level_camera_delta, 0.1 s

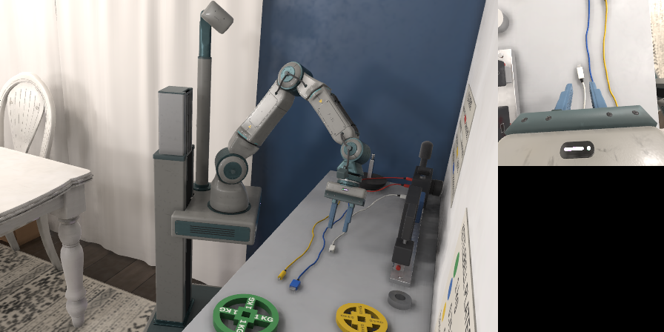R 290 538 1059, -19 91 -37, -90 -1 44, 32. Base. Camera 599, 2 33 94, 100 -6 0

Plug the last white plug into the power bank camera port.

R499504498500500500500 B500500500
